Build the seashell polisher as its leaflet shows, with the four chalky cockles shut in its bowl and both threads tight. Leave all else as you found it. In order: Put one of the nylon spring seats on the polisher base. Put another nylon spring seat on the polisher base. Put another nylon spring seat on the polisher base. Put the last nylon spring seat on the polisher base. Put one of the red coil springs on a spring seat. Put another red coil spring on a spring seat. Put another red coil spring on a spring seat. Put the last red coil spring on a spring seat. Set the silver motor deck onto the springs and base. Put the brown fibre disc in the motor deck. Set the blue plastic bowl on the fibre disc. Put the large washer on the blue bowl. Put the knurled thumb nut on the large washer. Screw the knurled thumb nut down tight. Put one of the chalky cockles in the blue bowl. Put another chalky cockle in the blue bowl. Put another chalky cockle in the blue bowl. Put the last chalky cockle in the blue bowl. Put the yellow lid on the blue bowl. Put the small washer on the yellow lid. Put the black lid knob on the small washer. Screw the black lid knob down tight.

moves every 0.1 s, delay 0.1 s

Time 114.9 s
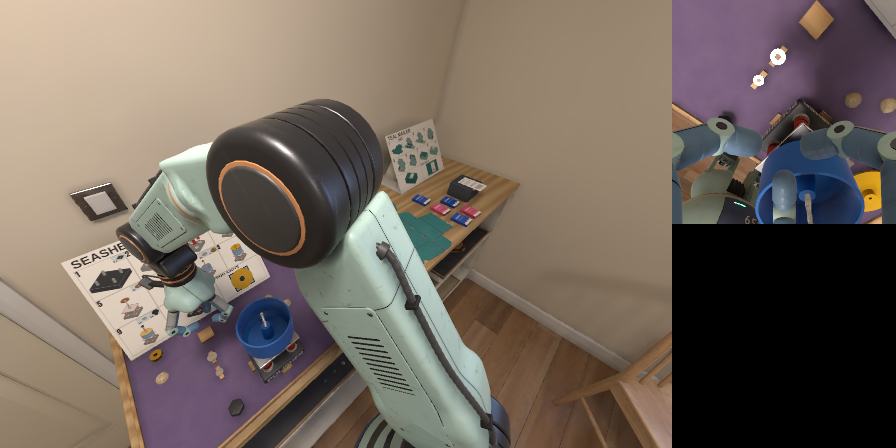C539 R430630322502600498557500582029t500475633i518511633m482511632e497524292

R488521498500493501500t500504498i496498498m504497498
R489522498500493501500t500501499i498499499m502499499
R490522498500493501500t500502499i496498498m504498498
R492523499501493501500t500500501i502501501m498501501
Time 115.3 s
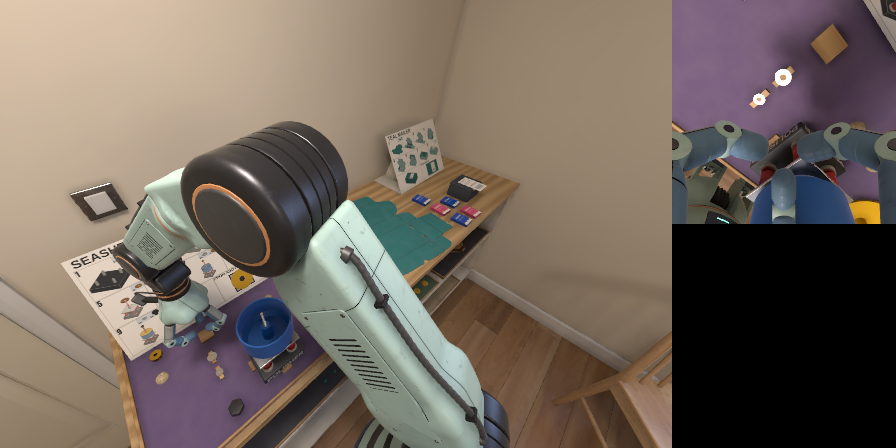C539 R424639320501600499548500588022t500480631i516509631m484509631e490529294

R494524499501494500500
R495524499500494500500
R495524499500494501500
R497523499500495501500
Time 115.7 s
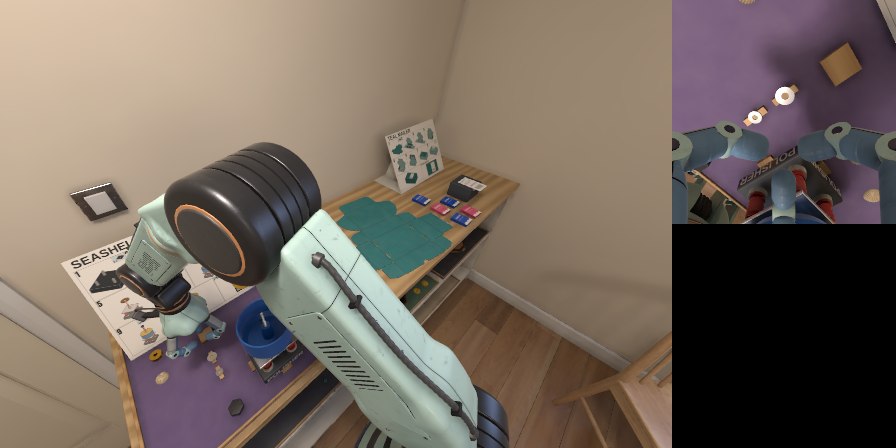C539 R422648320501600500541500591023t500480632i517510632m483510632e484534295

R498522500500495500500
R499521500500496500500
R499519500501497501500
R500514500501498501500
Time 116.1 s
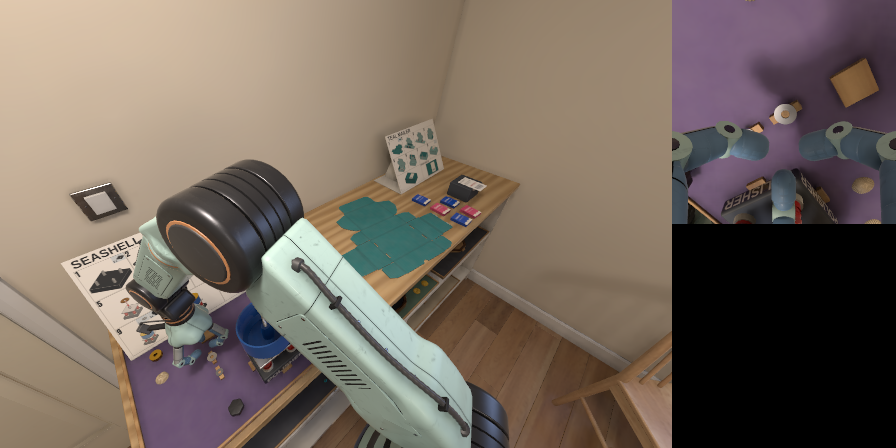C539 R420658320501600499533500594025t500479632i518510632m482510632e479539297

R500510499500499500500
R500508500500499500500
R500507500
R500505500
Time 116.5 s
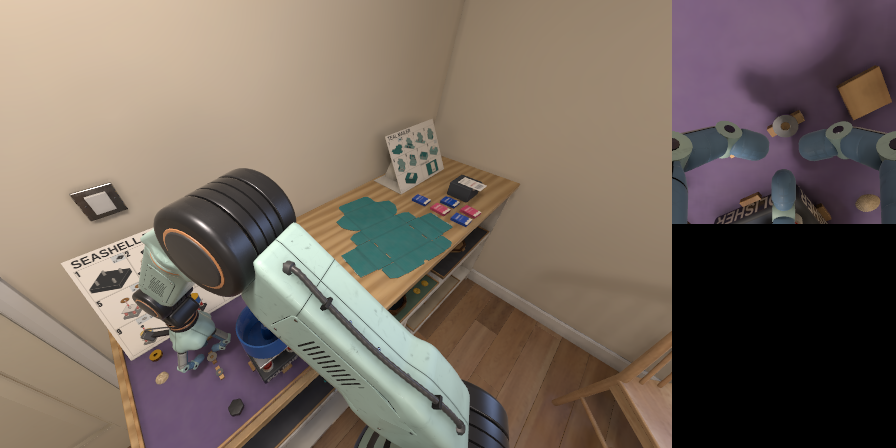C539 R420665320500600500530500595025t500479632i518510632m482510632e477541298

hold
hold
hold
R500510500
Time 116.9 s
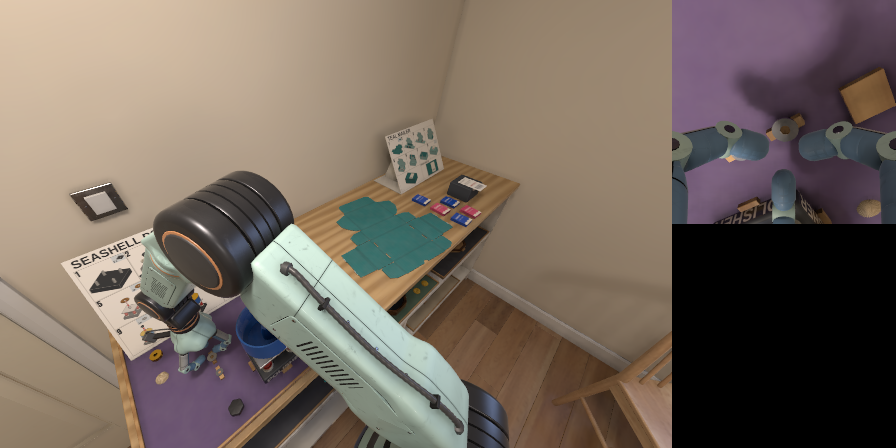C539 R420666320500600500530500595025t500479632i518510632m482510632e476542298

R500520499500499501500
R499521500
R500515500
R500507500
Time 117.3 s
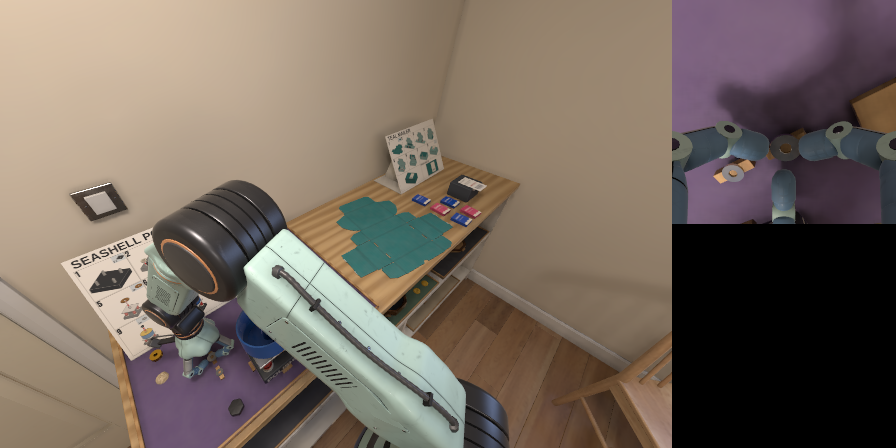C539 R420672320500600500529500596025t500479632i518510632m482510632e474546299

R500502500
R500500500
hold
Rt500505500i496498500m504498500
hold
Rt500505500i496498500
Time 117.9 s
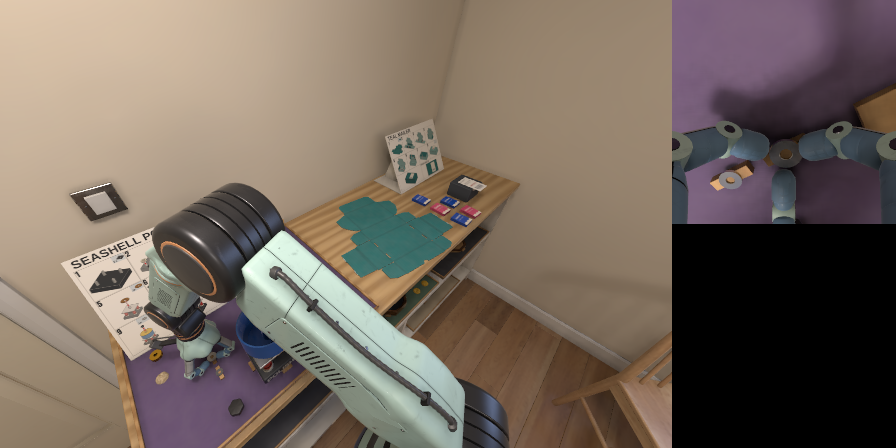C539 R420674320500600500529500596025t500480632i518510632m482510632e473547300

Rt500504500i496498500m504498500
Rt500501499i498498499m502499499
Rt500502497i495497496m505497496
R500500500t500504496i493495494m508496494
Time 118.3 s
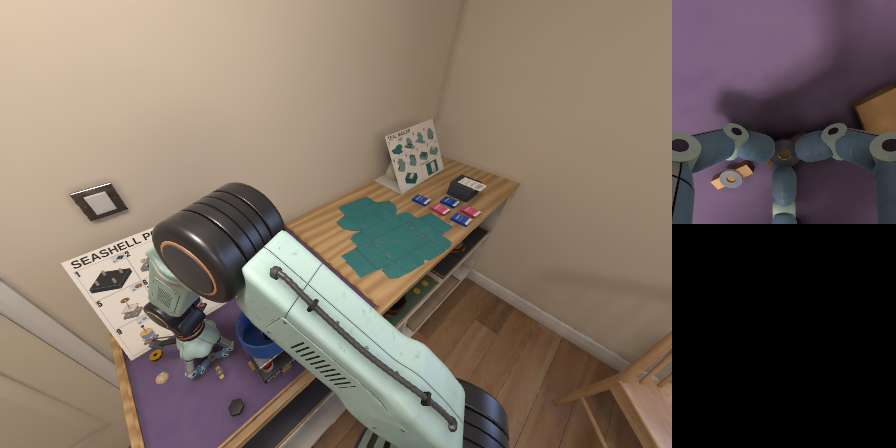C539 R420674320499600500529500596018t500484633i515509633m485509633e473547300

R500495500i493496495m507496495
R500487500
R501471500
R503456500
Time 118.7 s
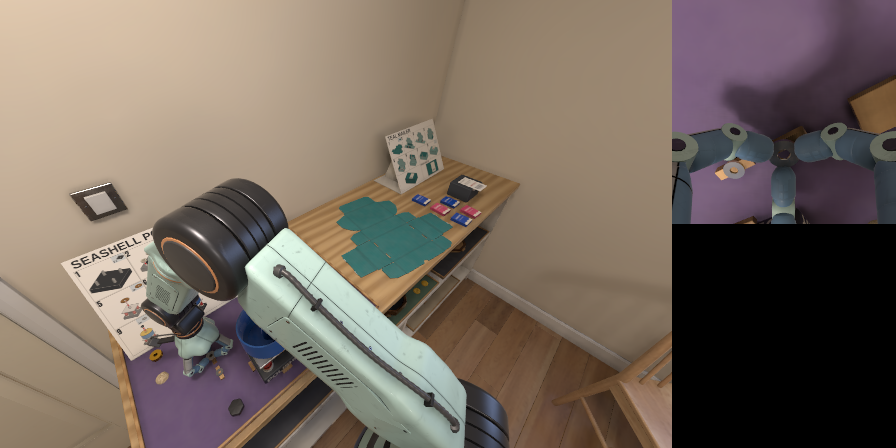C539 R420672320499600500529500596018t500483632i515508633m485508633e474545299

R507445501
R513438502
R521437504
R529440505
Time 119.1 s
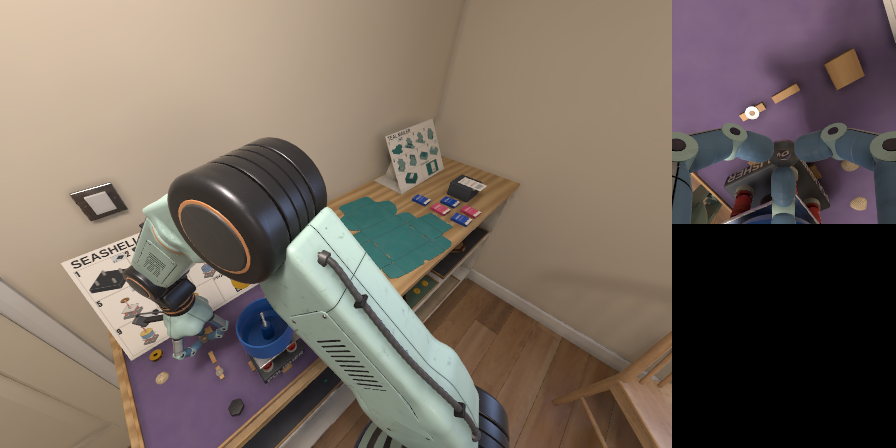C539 R424645320499600500529500596018t500483632i515509633m485508633e486532295

R539447506
R548456507
R555468508
R557480508
